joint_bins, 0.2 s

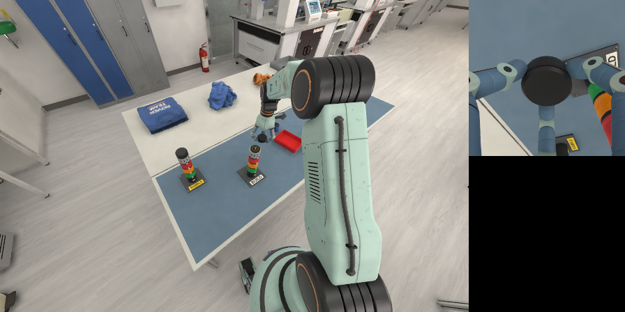R joints 11 35 84 2 54 -161, 548 -113 157, 0 0 -100, -86 52 0, 45, tips 0 -30 146, 26 15 146, -27 15 146. Torso joints 286. Base. Camera 44 188 730, 59 -18 -79, -29 -96 0

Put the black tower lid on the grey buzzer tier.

125 107 136 127 141 118 54 128 128 128 128 128 128 128 128 128 128 128 128 128
